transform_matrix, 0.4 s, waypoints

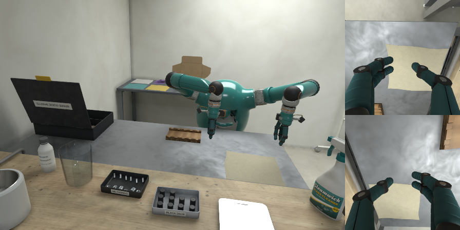R 562 -89 132, 6 0 -100, -100 3 -6, 39, tips 0 -29 145, 12 27 147, -12 28 147. L 562 244 138, 0 -4 -100, 100 -3 0, 39, tips 0 28 146, 12 -27 147, -12 -27 147. Base. Camera 1613 -125 621, -92 -15 -36, -17 98 3
right matrix: -0.031 -0.998 0.058 0.562 -1.000 0.031 -0.003 -0.089 0.001 -0.058 -0.998 0.132; gripper: 0.039; thumb: 0.000 -0.029 0.145; index: 0.012 0.027 0.147; middle: -0.012 0.028 0.147
left matrix: 0.026 1.000 -0.001 0.562 0.999 -0.026 -0.038 0.244 -0.038 0.000 -0.999 0.138; gripper: 0.039; thumb: 0.000 0.028 0.146; index: 0.012 -0.027 0.147; middle: -0.012 -0.027 0.147
base: 0.000 0.000 0.000

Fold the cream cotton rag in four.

right matrix: -0.051 -0.999 -0.001 0.604 -0.999 0.051 0.001 0.024 0.000 0.001 -1.000 0.072; thumb: 0.000 -0.028 0.145; middle: -0.012 0.027 0.146
left matrix: 0.045 0.999 0.000 0.615 0.999 -0.045 -0.003 0.229 -0.003 0.000 -1.000 0.075; thumb: 0.000 0.029 0.145
